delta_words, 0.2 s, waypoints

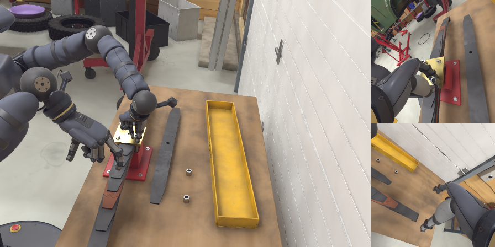R -170 572 715, 0 100 0, 100 0 -10, 96, tips 15 -12 123, 23 106 124, 6 106 125, -10 40 66, -21 39 60. L -106 746 1074, 0 100 0, 44 0 -90, 11, tips 15 -33 124, 24 -60 126, 6 -59 125, -10 -43 56, -22 -42 51. Base. Camera 892, 5 53 85, 100 -8 0

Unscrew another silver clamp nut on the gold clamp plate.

R right 0t500500500i500500500m500500500r500500500l501500500 L right 1 cw 4 close 11t501497499i500502499m500500500r500500500l500500500 B500500500
